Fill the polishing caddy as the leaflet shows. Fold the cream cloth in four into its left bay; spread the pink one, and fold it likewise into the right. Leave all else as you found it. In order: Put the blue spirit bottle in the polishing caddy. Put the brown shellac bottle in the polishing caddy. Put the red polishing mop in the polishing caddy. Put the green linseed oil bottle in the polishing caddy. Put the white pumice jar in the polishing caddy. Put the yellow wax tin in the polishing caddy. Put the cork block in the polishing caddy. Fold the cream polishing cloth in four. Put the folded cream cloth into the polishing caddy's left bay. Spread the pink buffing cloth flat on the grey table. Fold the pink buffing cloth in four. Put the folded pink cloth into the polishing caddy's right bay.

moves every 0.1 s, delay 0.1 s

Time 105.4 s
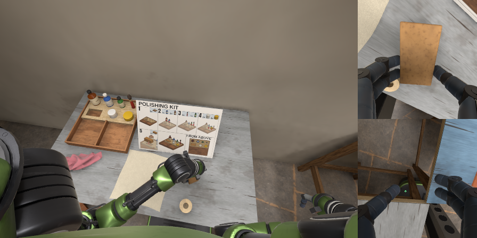C558 R624680250510598485511484402053t500464646i512534646m488534646e540654232 L514692291501600500593499536045t500530645i512469647m488469647e426652238

L497452501
L492454503500498501500
L484458507500497501500
L468468514500494501500
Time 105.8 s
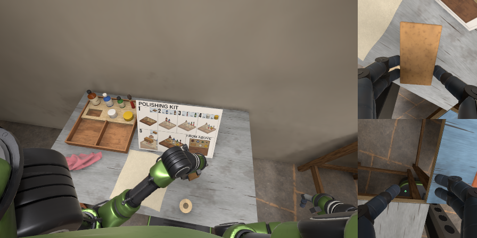C558 R624680250510598485511484402053t500464646i512534646m488534646e540654232 L513675291500600500593500537045t500530645i512469647m488469647e429653240

L453479521500492500500
L441492527500489500500
L434502529500488500500
L432508531500488501500
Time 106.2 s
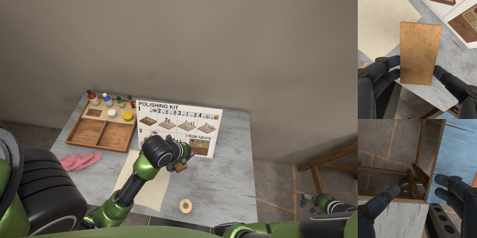C558 R624680250510598485511484402053t500464646i512534646m488534646e540654232 L496669299501600500588499547045t500530645i512469647m488469647e430652234

L431510531501487501500
L431510532501487501500
L431511532501487501500
L431511533500487501500
